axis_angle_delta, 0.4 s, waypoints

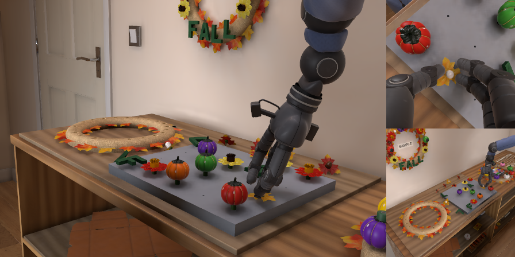R 700 -395 70, -9 36 -93, 79 60 15, 18, tips 0 -21 177, 15 20 178, -15 20 178. Camera 22 -818 372, 72 65 -24, 67 -74 3

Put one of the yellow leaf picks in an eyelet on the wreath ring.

position: 0.0 0.2 0.2; rotation: -0.19 -0.95 -0.23 0.1; gripper: 1.9; thumb: 0.0 0.0 0.0; index: 0.0 0.0 0.0; middle: 0.0 0.0 0.0
